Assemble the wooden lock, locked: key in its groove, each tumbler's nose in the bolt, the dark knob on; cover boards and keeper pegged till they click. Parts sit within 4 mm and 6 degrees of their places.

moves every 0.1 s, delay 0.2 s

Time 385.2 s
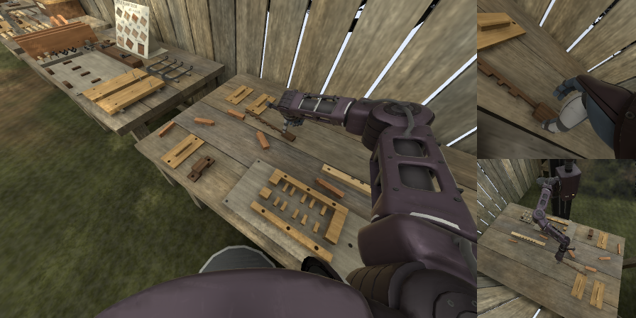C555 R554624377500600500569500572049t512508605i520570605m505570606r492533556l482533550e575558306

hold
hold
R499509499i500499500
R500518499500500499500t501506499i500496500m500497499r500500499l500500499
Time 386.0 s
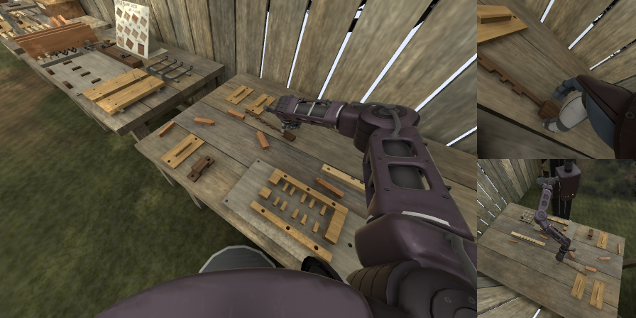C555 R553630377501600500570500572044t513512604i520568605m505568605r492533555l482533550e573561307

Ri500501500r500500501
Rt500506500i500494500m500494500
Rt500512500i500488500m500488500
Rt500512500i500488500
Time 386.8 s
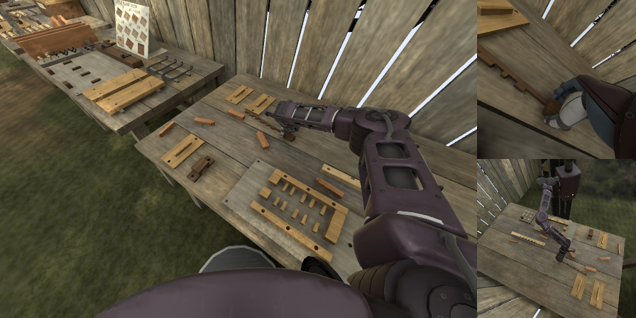C555 R553633377501600500570500572031t513516605i520560606m505560606r492534556l482533550e572563307

R499485499t502522493i499487497m499487496r500500498l501500498
R499469499r500500498e507482499
R498453497500497500500r500500498l500500498e511468497
R497448494500494500500r500500498l500500498
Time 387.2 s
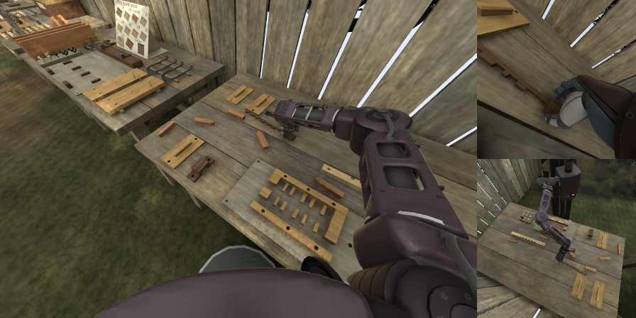C555 R553632377501600500569500572029t513520604i520561605m506561605r492533553l483533548e573563307

R495460491500488500500e516471491
R493479488500483500500m500489496r500500498l500500498e518483489
R492493486500479500500e519492488
R491498486500479501500
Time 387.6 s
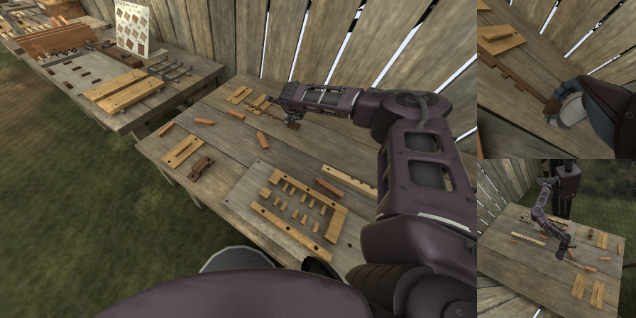C555 R552615376500600500563500577029t513519604i520560605m505560605r492533551l483533546e578551305

R491499485500479501500r500501498l500501499
R491499486500479500500
R492499486500479500500
R492499486500479500500
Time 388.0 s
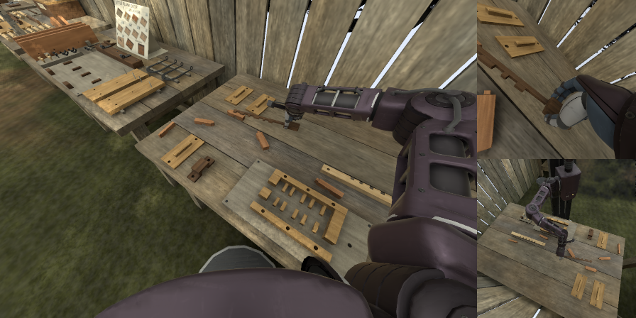C555 R549613370500600500540500592029t513519604i520560605m505560605r492533549l482533544e585549301

R491499486500479501500r499501499l500501499
R491499485500478501500
R491499485500479501500
R492499485500479500500
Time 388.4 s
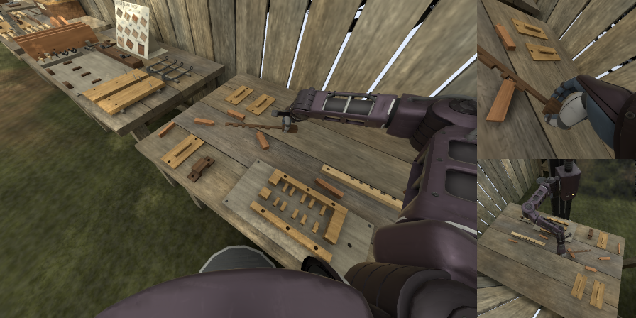C555 R546613365500600500511500599029t513519604i520560605m505560605r492534548l482534543e590549296

R491499486500479500500
R491499486500479500500
R491499486500479501500
R492500486500479501500
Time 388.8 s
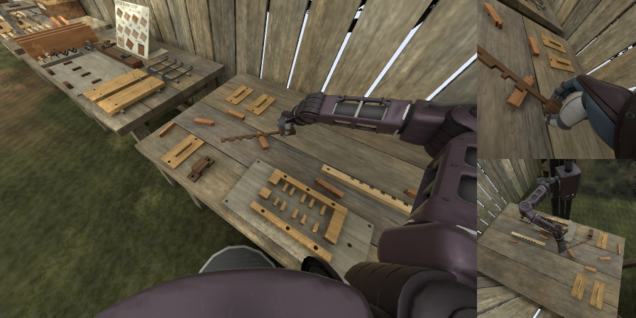C555 R543613360500600500483500598029t513519604i520560605m505560605r491535547l482535543e595550292

R491500486500479500500
R491500486500479500500
R491499485499479500500e502495497
R492499486499479500500
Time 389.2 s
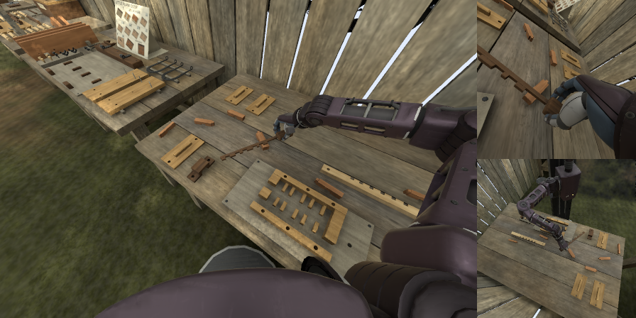C555 R540613355499600500455499590029t513519604i520560605m505560605r491535547l482535543e597549289

R491499486500479500500
R491499486500479500500
R491499486500479500500
R492499486499479500500
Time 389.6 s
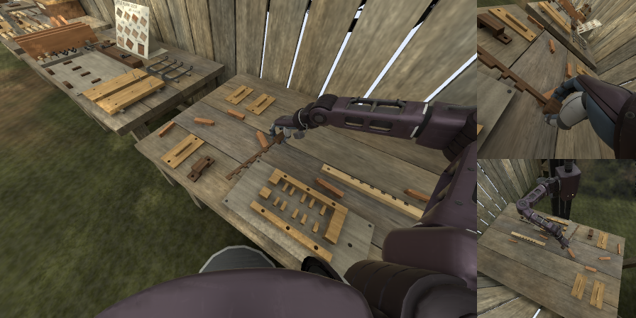C555 R537613349499600499432500573029t513519604i520560605m505560605r491535547l482535543e598548288

R491500485499479500500
R491500486500479500500
R491500486500478500500
R492500486500478500500
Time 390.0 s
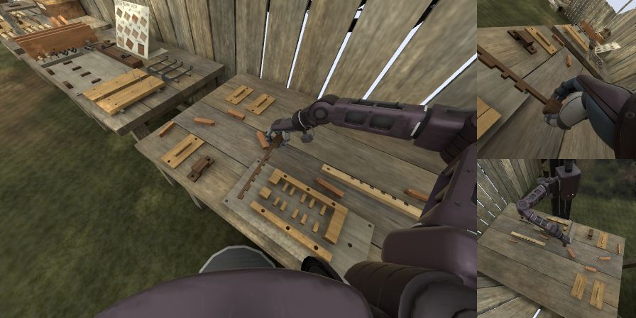C555 R534612344499600498414500551029t513519604i520560605m505560605r491535547l482535543e598550288

R491500485499479500500
R491499485500479500500e496503506
R491499486500479500500e495502506
R491499486500479500500e494502507
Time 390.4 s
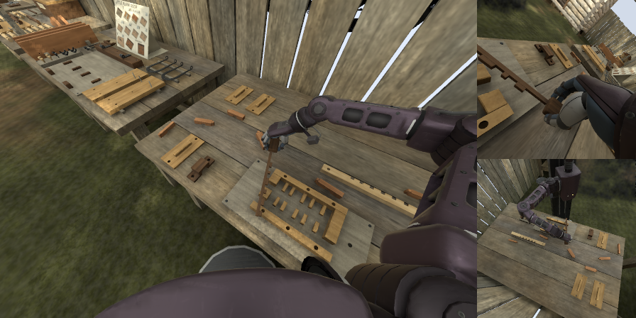C555 R531613339500600498403500525029t513519604i520560605m505560605r491535547l482535543e597552289

R491500486499479500500e493502508
R491499486499479500500
R491500486500479500500
R491500486500479500500
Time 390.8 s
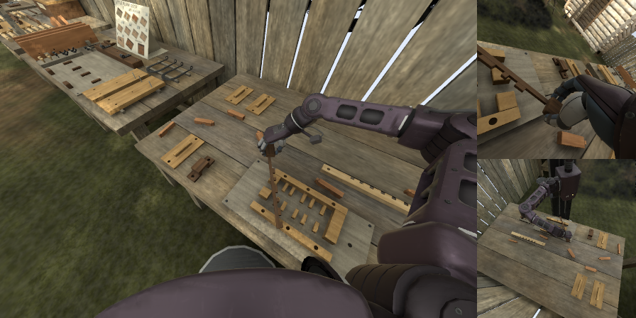C555 R527613333500600498400500496029t513519604i520560605m505560605r491535547l482535543e595553292

R491500486500479500500
R491499486499479500500
R491499485499479500500e489497510
R491499486500479500500e488494511
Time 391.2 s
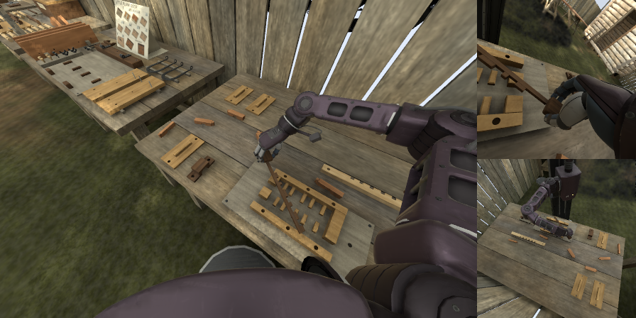C555 R524613328500600498405500468029t513519604i520560605m505560605r491535547l482535543e592554295

R491499486500479499500
R491500486500479499500
R492501486500479500500
R492505486500480500500e486496511
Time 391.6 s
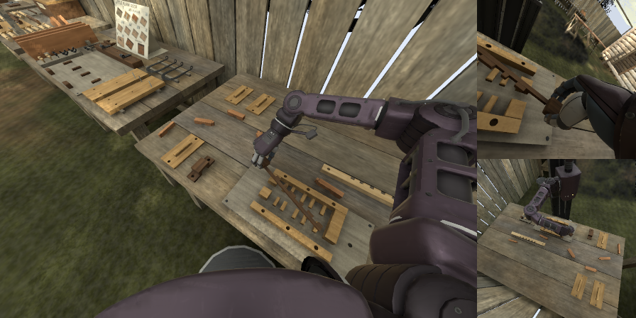C555 R521612323501600498418500442029t513519604i520560605m505560605r491535547l482535543e587553299

R493514489499484500500e486497510
R495521492499489499500
R497518495
R499507498500498500500
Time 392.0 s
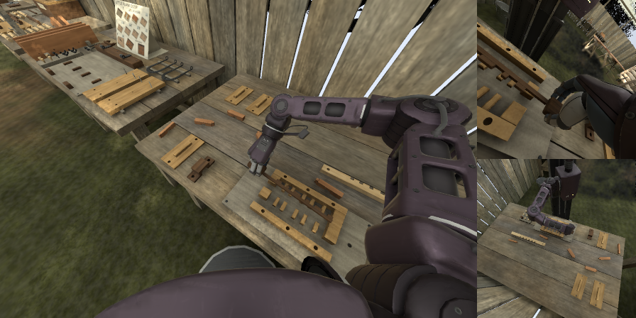C555 R518615318502600498436500423029t513519604i520560605m505560605r491535547l482535543e581553303

hold
hold
hold
R500509498
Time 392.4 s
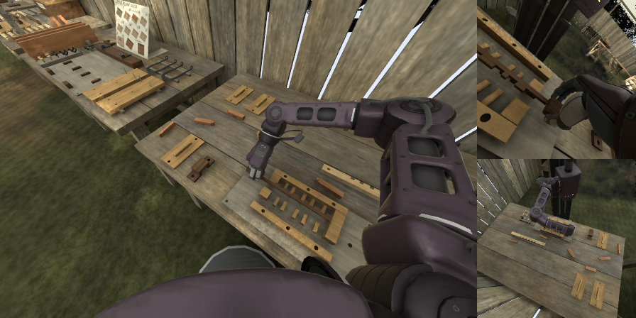C555 R518620317502600497441499420029t513519604i520560605m505560605r491535547l482535543e580555304

R500519497499500500500
R501522496
R501517497
R500510497500501500500
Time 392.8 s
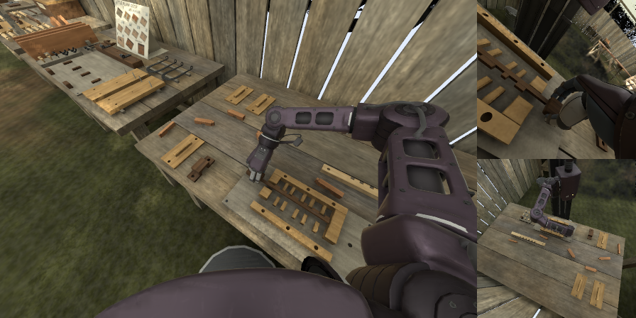C555 R518624317502600497440498420029t513519604i520560605m505560605r491535547l482535543e579557304

R499506497500502500500
R499502497500503500500
R499501497
R499501497500502500500
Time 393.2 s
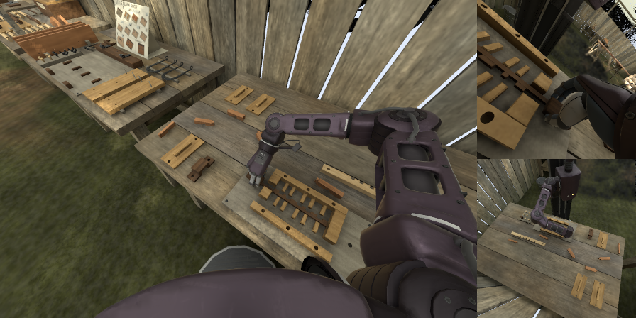C555 R518628316502600496439498421029t513519604i520560605m505560605r491535547l482535543e579560304

hold
hold
R499499499
hold
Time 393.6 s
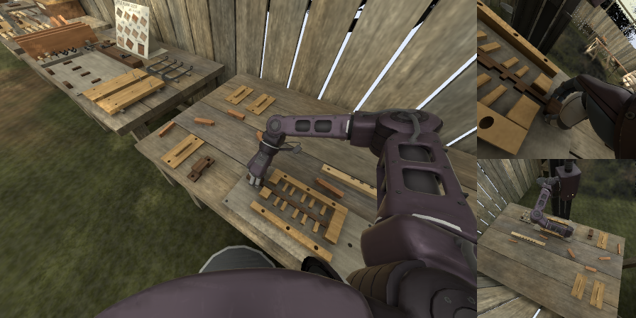C555 R518629315502600496437498422029t512519604i520560605m505560605r491535547l482535543e580560303

Rt501512498i499494499m500495499r500501500
Rt500500499i500499500m500499500r500500499
Rt500498500i500502500m500502500r500499500
Rt500496500i500504500m500504500r500499500
Rt500494500i500507500m500507500r500500501l500500501
Rt501494500m500506500r500501504l500499504
Rt501497500m500503500r500499504
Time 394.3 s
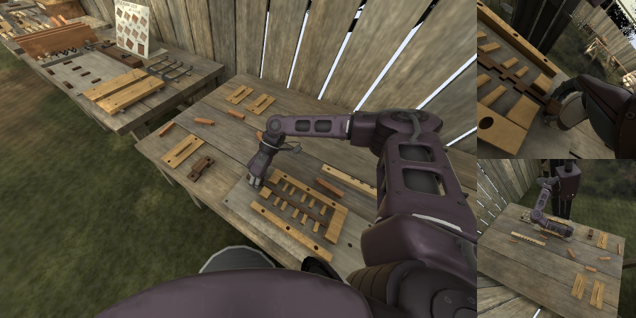C555 R518629315502600496437498422034t512516604i520562605m505562605r491534547l482535543e580560303

Rr500499503l501498504
R499494499r500499505
R499483499l501499502
R499474499i499500500e505484498
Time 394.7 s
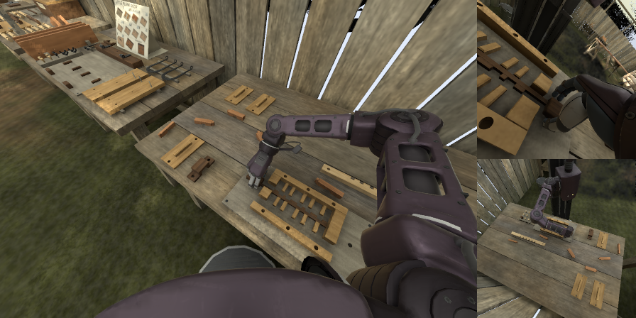C555 R518629315502600496437498422044t513511604i520567605m505568605r492534551l482533547e580560303

R499472500l500500501e503484499
R499478499r500500501l500500501e503486499
Rl500500501e503494498
R500497499
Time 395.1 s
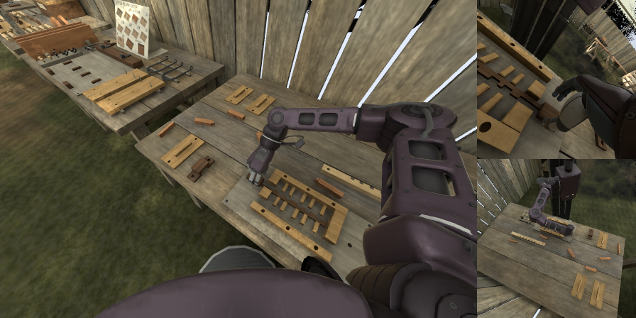C555 R518621315502600496437498422044t513511604i520568605m505568605r492534555l482532549e581556303

hold
hold
B499499499
B494495491
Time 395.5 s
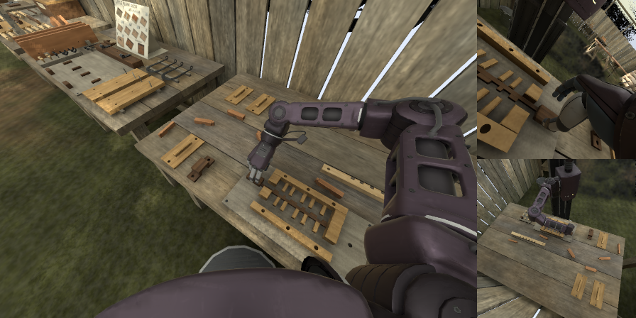C555 R518618315502600496437498422044t513511604i520568605m505568605r492534555l482532549e582554303

B485487476
B474478458
B464470444
B457466434
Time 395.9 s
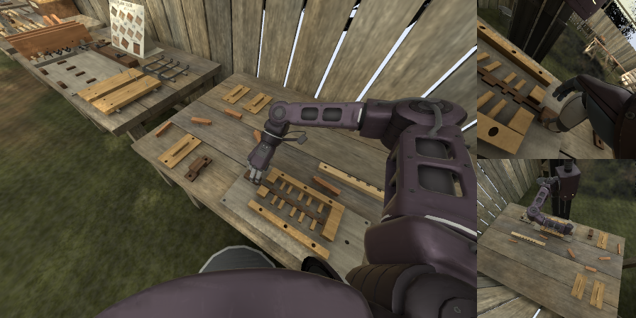C555 R519618314502600495437498422044t513511604i520568605m505568605r492534555l482532550e584554301

B454463429
B456465430
B460468437
B469475450
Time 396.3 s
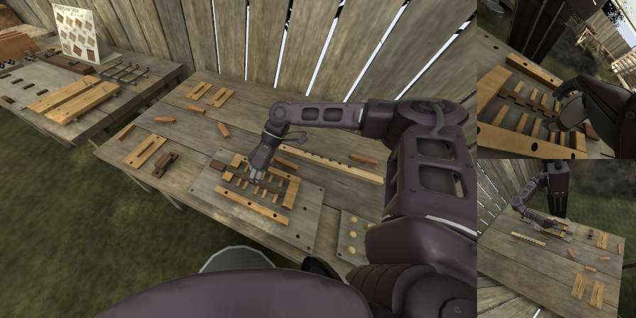C555 R518618315501600496437498422044t513511604i520568605m505568605r492534555l482532550e582554302

B478482465
B490491482
hold
hold
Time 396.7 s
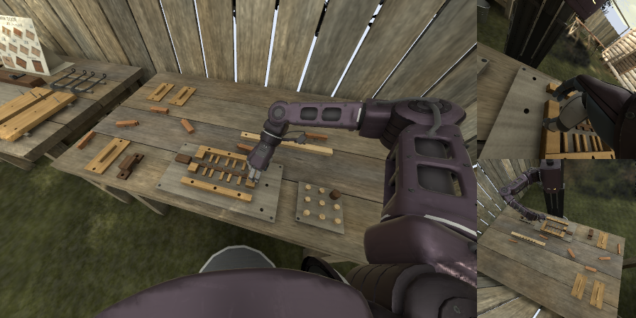C555 R518618315501600496437498422044t513511604i520568605m505568605r492534555l482532550e580554304

hold
hold
hold
hold
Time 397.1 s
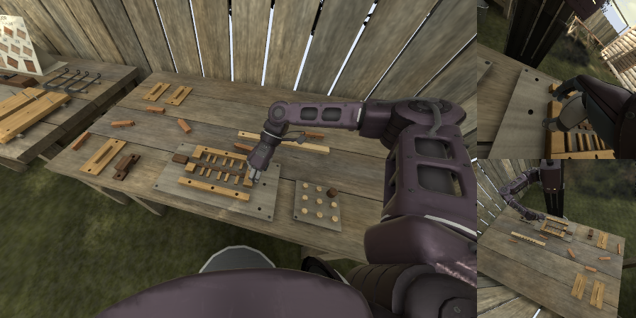C555 R518618315502600496437498422044t513511604i520568605m505568605r492534555l482532550e582554302

hold
R501500503500505500500t500498500i500502500m500502500
R503500506500511500500
R505499510500517500500
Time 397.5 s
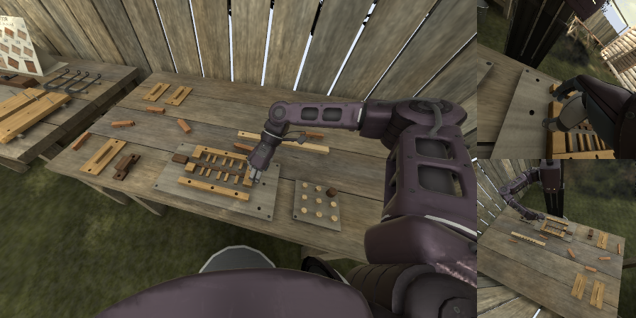C555 R518618315502600496437498422044t513511604i520568605m505568605r492534555l482532550e582554303

R506499511501519500500
R507500512501520500500
R507500512501521500500
R506500513500521500500e512496491
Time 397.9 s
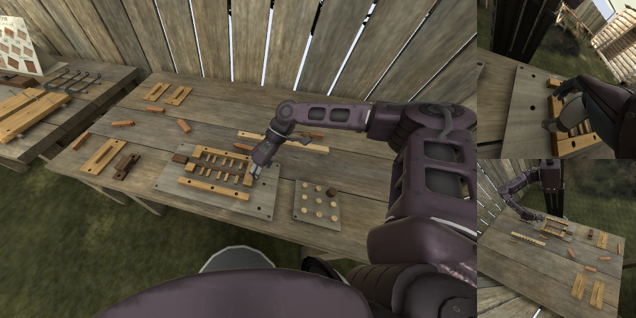C555 R520618319501600496424498436047t513510604i520569605m505569605r492534555l482532550e586554300

R506499513500521500500
R506499512501520500500
R507499512501521500500
R507500512501520499500
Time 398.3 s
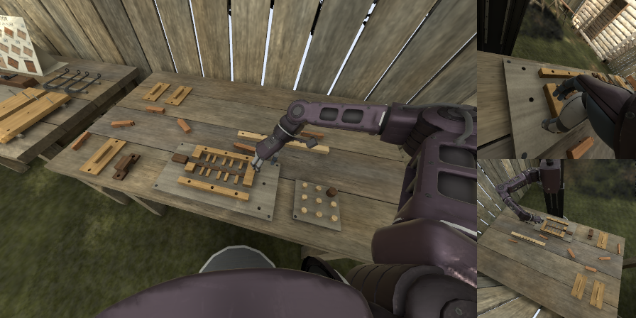C555 R523617324499600496409498460047t513510604i520569605m505569605r492534555l482532550e590553297

R506500512500521499500
R506499512500521500500
R506499512501521500500e507493492
R507500512501520500500
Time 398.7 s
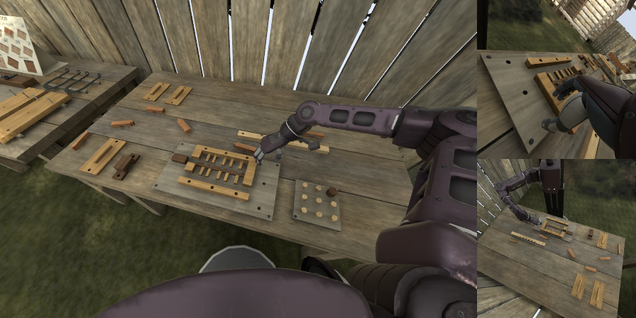C555 R526617329499600497401499487047t513510604i520569605m505569605r492534555l482532550e594552293

R506499512501520500500
R506500513500520499500
R506499513500521499500
R506500513500521499500
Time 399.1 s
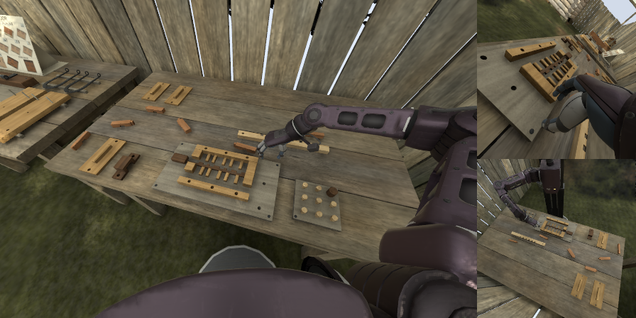C555 R529617334498600498401498515047t513510604i520569605m505569605r492534555l482532550e596550290

R506499512501521500500
R506499512501520500500
R507499512501520500500e502498498
R506500512500521499500e503502497
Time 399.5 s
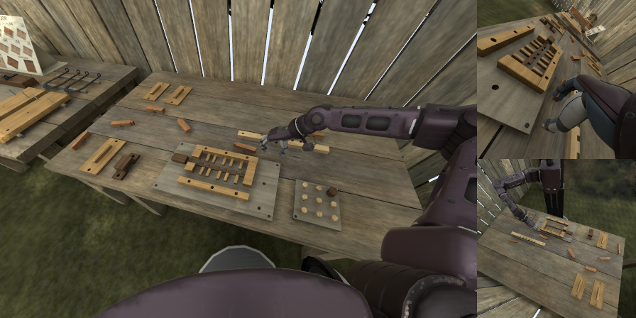C555 R532617339498600498409499542047t513510604i520569605m505569605r492534555l482532550e597547289

R506500512500521499500e502503498
R506500512500521499500e500503500
R507498513501521500500e500500500
R507500513500521500500e500503501
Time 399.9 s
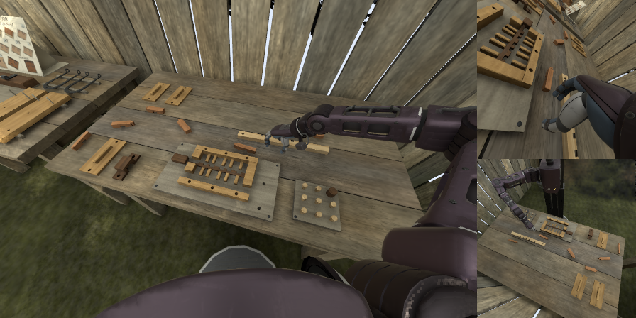C555 R534617344499600499424500565047t513510604i520569605m505569605r492534555l482532550e598547289

R506500513500521500500e498505503
R506500513500521499500e497504504
R506500512500521499500e495504505
R506499512500521499500e496503505
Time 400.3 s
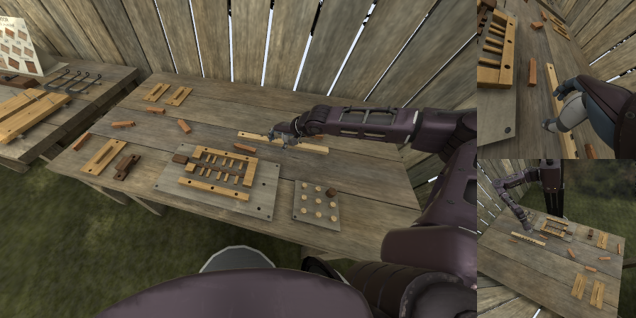C555 R537619350498600499445500584047t513510604i520569605m505569605r492534555l482532550e597550289

R506499512500521500500e495504505
R506498513501521500500e495502506
R506501512500521499500e492503508
R507498513500521499500
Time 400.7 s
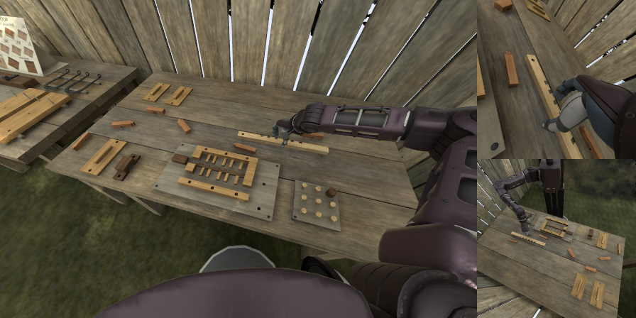C555 R540618355499600499471500596047t513510604i520569605m505569605r492534555l482532550e595550291

R506501512500521499500
R506499513500521500500
R506501512500520500500
R505507510500517499500
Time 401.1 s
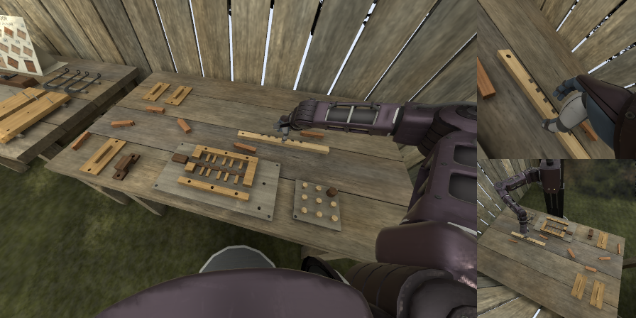C555 R543617360499600500499500600047t513510604i520569605m505569605r492534555l482532550e592551295

R503512507500513499500
R501510503
R501504501501503500500
R500500499
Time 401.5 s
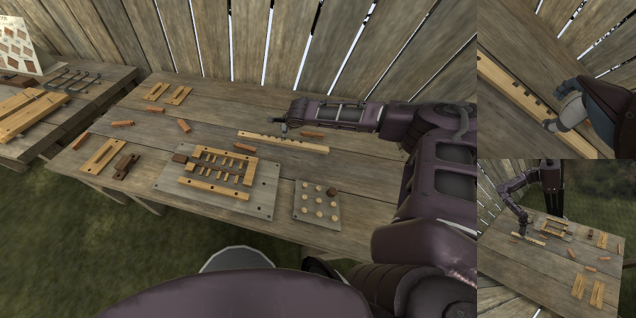C555 R545620364500600499523501597047t513510604i520569605m505569605r492534555l482532550e588553298

hold
hold
R498510499t500503500i500499500m500499500
R498521499500499499500t500509500i500496500m500496500r500500499l500501499
